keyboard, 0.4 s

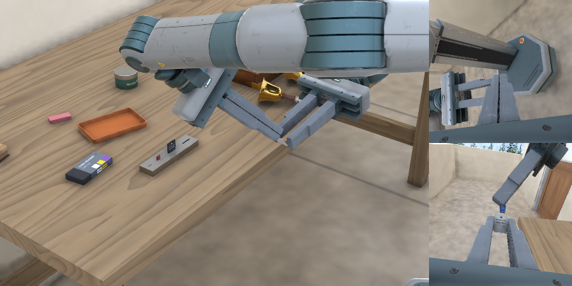R 118 641 1061, -67 21 -71, -73 0 68, 23. L 91 610 1026, 76 65 8, -51 67 -54, 0. Camera 808, 0 52 85, 100 1 0

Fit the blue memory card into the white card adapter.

R> x23 L> d1 f2 w1 q1 x1
